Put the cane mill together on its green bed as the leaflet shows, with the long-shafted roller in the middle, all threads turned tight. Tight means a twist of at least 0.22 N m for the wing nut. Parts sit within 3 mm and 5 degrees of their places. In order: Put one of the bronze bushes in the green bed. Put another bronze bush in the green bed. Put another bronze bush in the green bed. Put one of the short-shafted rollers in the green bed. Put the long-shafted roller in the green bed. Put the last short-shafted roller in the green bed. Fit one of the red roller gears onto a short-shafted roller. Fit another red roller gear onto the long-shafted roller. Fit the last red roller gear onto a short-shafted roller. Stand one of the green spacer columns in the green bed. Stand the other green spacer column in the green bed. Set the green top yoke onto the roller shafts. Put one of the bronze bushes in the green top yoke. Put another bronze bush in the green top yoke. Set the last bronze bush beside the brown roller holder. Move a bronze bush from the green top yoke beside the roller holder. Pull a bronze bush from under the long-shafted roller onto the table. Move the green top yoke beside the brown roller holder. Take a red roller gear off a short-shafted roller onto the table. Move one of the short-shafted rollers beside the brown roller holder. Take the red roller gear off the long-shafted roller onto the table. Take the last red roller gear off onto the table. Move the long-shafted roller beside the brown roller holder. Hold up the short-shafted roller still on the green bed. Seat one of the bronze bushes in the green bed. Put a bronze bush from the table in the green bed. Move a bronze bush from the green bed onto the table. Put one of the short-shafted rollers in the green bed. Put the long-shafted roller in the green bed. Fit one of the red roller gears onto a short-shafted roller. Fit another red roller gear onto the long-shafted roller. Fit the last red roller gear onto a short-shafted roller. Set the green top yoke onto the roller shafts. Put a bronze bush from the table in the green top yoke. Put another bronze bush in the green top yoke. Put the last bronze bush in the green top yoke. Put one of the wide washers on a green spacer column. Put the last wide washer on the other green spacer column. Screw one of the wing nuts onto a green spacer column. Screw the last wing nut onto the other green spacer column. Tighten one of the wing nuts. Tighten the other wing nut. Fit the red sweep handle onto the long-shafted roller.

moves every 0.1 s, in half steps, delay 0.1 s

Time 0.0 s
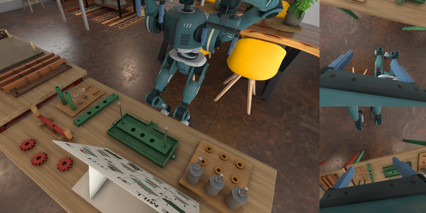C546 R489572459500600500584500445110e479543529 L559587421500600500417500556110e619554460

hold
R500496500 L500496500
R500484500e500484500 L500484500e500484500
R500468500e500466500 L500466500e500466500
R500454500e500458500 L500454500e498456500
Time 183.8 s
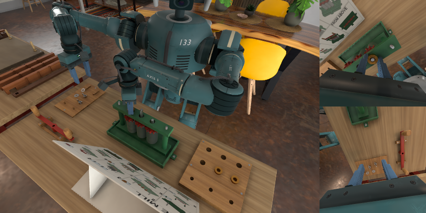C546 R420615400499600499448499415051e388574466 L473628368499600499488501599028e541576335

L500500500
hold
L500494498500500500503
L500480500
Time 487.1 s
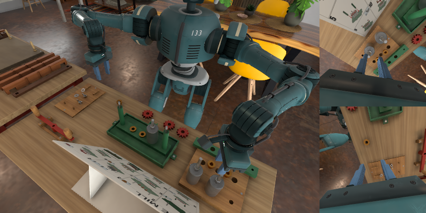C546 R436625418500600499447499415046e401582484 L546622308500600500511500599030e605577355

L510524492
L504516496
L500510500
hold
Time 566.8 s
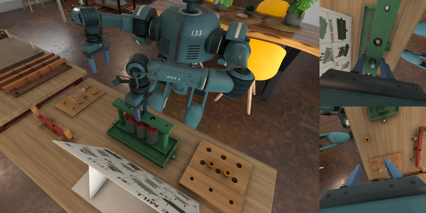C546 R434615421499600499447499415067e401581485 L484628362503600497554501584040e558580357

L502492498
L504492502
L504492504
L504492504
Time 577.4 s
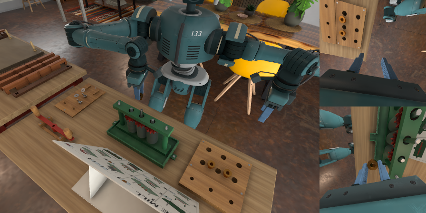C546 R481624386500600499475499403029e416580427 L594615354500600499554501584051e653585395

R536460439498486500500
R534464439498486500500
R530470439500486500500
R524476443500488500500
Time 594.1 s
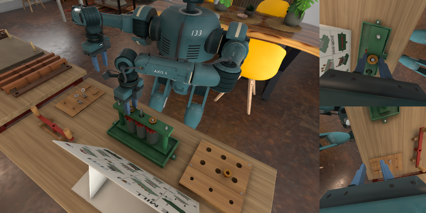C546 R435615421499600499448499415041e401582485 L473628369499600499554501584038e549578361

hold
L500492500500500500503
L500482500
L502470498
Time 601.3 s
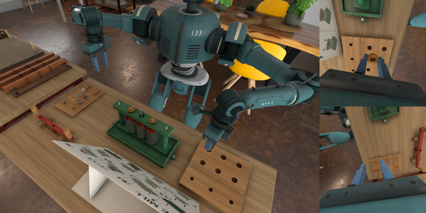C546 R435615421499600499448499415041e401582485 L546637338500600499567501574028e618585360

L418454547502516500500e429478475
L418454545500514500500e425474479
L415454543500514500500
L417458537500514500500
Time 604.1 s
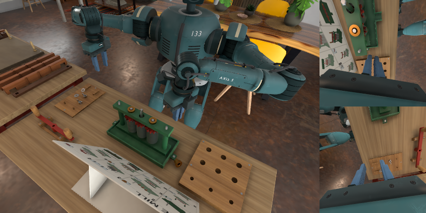C546 R435615421499600499448499415041e401583485 L517620353499600499580501560012e592577353

L527492481
L537504475
L547514468
L557526462
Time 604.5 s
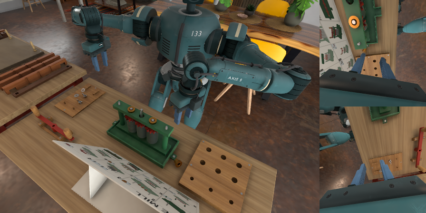C546 R435615421499600499448499415041e401583485 L522618349499600499580501560044e597577354

L563534458
L568544456
L574550451e559520520
L576554449e561518524
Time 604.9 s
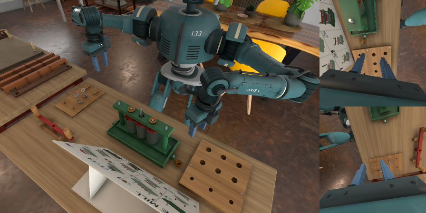C546 R435615421499600499448499415041e401583485 L536626340499600499580501560044e609582357

L574556449e555522524
L572560451e545522522
L572560451
L566556456498498498500
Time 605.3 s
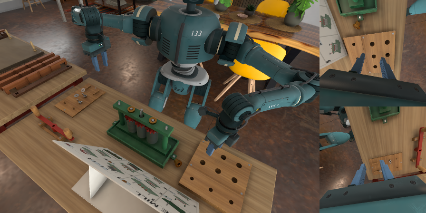C546 R435615421499600499448499415041e401583485 L552638329499600500580501560044e621587362

L559552460
L545542470
L529530481
L514518490
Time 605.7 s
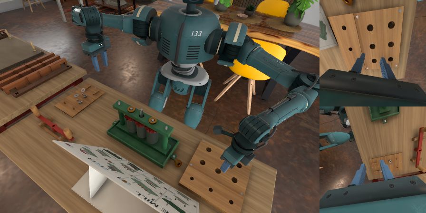C546 R435615421499600499448499415041e401583485 L565649321500600499580501561044e626590365

L506512496
hold
hold
hold
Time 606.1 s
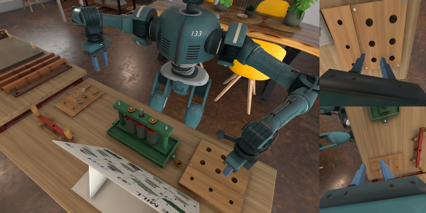C546 R435615421499600499448499415041e401583485 L567652320500600499580501561044e627591366

hold
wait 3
L500492498500488500500
L500482498500474500500
L500468500500454502500
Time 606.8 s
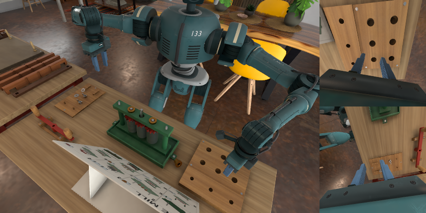C546 R435615421499600499448499415041e401583485 L567651319500600499576501565044e627591366

L500458502500436502500
L500454500502428502500e502482500
L500456500502430500500e498480498
L500464500500446500500
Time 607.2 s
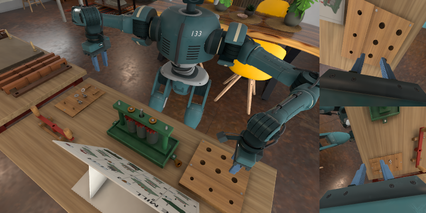C546 R435615421499600499448499415041e401583485 L567642319499600499538501593044e627589366

L498476500500464500500
L500488500500478500500
L500492500500488500500
L500496500500494500500
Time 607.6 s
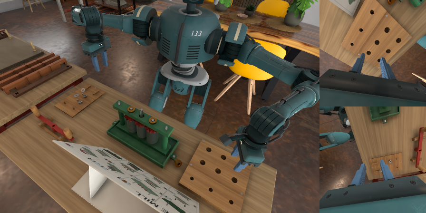C546 R435615421499600499448499415041e401583485 L566637320500600498514502599044e627587366

hold
hold
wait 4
L498492500
L492484502500502500500
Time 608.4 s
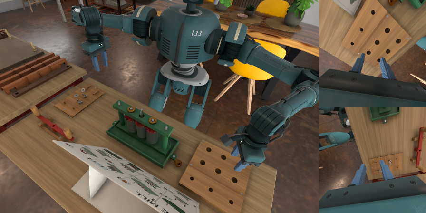C546 R435615421499600499448499415041e401583485 L566637319500600498512502599044e627587366

L480484507500504500500
L468490509500508500500
L454502514502510500500
L441514516502512500500
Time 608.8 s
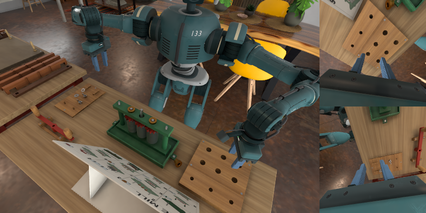C546 R435615421499600499448499415041e401583485 L562634321500600498515502599044e625586364

L427530521500514500500
L419540525500514500500e449506474
L415548527500514500500
L413552525500516500500
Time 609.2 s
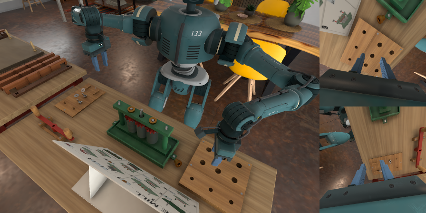C546 R435615421499600499448499415041e401583485 L547640325500600499525501597044e615587359

L417554523500516500500
L427550521500514500500
L447540516500510502500
L466530511500506502500
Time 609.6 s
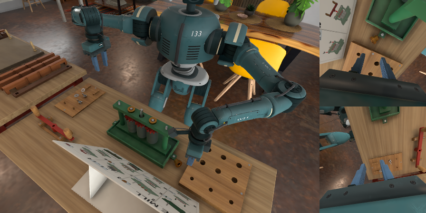C546 R435615421499600499448499415041e401583485 L530651330500600499536500593044e601592354

L484520505500504500500
L492512502
L498506500
hold
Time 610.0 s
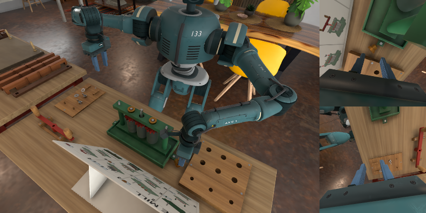C546 R435615421499600499448499415041e401583485 L525656332500600500539500592044e597595354

hold
hold
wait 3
L500492500498512500500
L500482500498528500500
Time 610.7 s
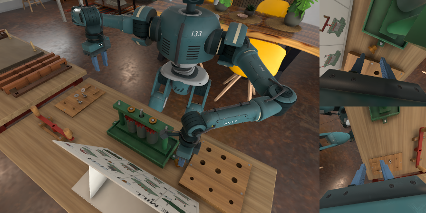C546 R435615421499600499448499415041e401583485 L525656332500600500539500592044e597595354

L500468500500548500500
L500458500500564500500e500476498
L500452500498570500500e500472498
L500454500498570500500e504478500
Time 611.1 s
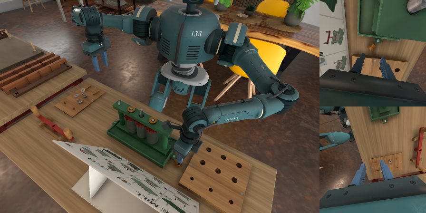C546 R435615421499600499448499415041e401583485 L525650332500600499567501574044e598592353

L500466500500554500500e504480500
L500478500500538500500e500488500
L500486500500522500500
L500492500500512500500
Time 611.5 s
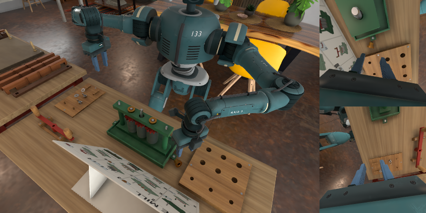C546 R435615421499600499448499415041e401583485 L525642332499600498591501541044e598588353

hold
hold
hold
hold
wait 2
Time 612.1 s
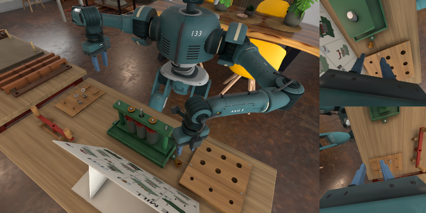C546 R435615421499600499448499415041e401583485 L525641332499600498593501536044e598587353

hold
L498498500500494500500
L494500498500484500500
L490516496500474500500
L486538497500466500500
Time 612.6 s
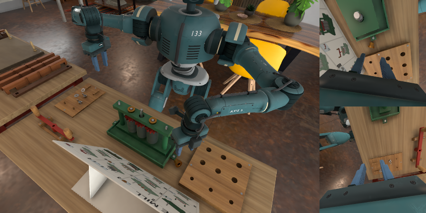C546 R435615421499600499448499415041e401583485 L524641332499600498590501544044e597587353

L488554498502470500500
L494556498500480500500
L498546498
L500530500500498500500
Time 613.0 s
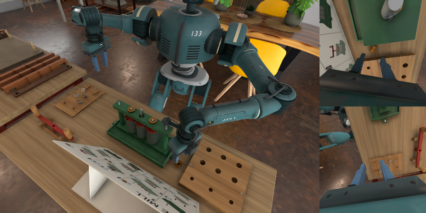C546 R435615421499600499448499415041e401583485 L522652331500600499580501560044e595592353

L500518500
L500510500
hold
L500502500
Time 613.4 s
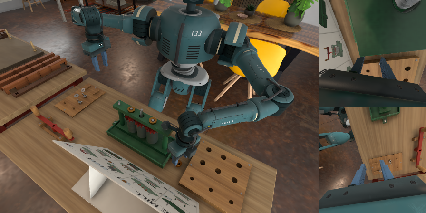C546 R435615421499600499448499415041e401583485 L522656331500600499580501560044e594595353

hold
hold
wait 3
L500492500500488500500
L500482500500472500500
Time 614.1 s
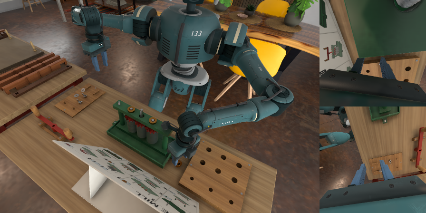C546 R435615421499600499448499415041e401583485 L522656331500600499580501560044e594595353

L500468500500452500500e500480498
L500456500500436500500
L500452500500428500500
L500456500502430500500
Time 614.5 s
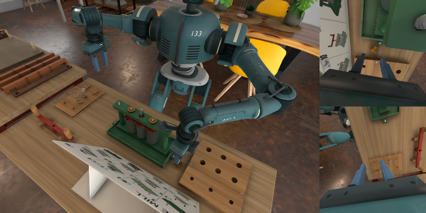C546 R435615421499600499448499415041e401583485 L522650331500600498556501583044e595591353

L500466500502446500500
L500476500500464500500
L498486500500478500500
L500492500500488500500
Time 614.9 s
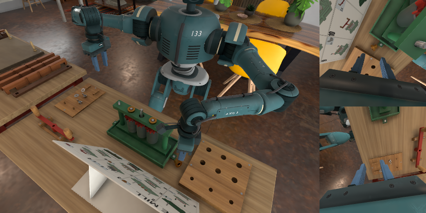C546 R435615421499600499448499415041e401583485 L522642331500600499518501598044e595589353

hold
L500498500500498500500
hold
hold
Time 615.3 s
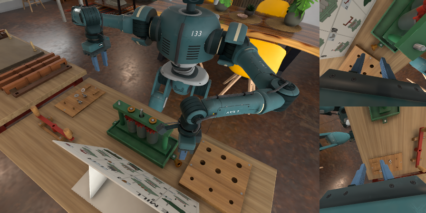C546 R435615421499600499448499415041e401583485 L522641331500600499512501599044e594589353

hold
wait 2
L500488500
L500478500500504500500
L500476502500510500500
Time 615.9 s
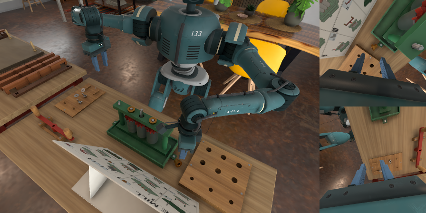C546 R435615421499600499448499415041e401583485 L522639331500600499513501599044e594588353

L500486504500516500500
L502514504500524502500e506498500
L502546504500528502500
L502568504500526500500
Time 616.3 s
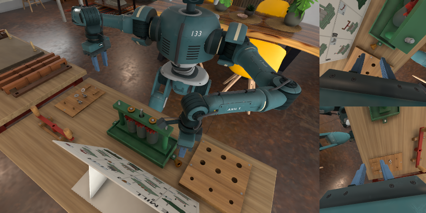C546 R435615421499600499448499415041e401583485 L522640332499600499527501596044e595587353

L500576504500520500500
L500562502500512500500
L500542500
L500524500
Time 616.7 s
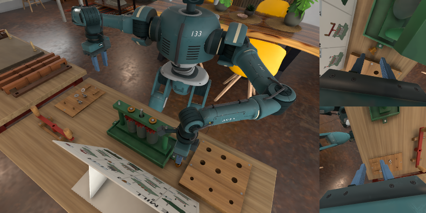C546 R435615421499600499448499415041e401583485 L522654332499600499539501592044e595593353

L500514500
hold
hold
hold
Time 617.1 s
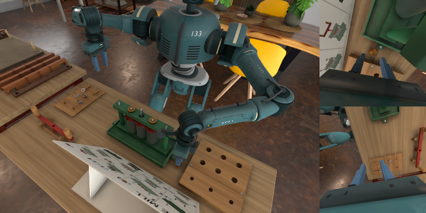C546 R435615421499600499448499415041e401583485 L522656332499600499539501592044e595595353

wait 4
L502502498506510504500
L502504496512520508500
L502506496516526509500
L500506494516530511500
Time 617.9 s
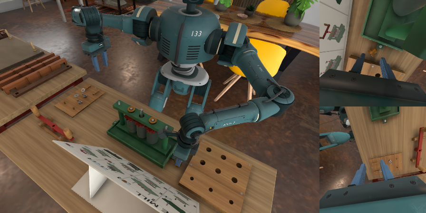C546 R435615421499600499448499415041e401583485 L522657332497600504546498589044e596596354

L502506494518530513500
L502506494519530515500
L502506494517530515500
L502506494517530517500
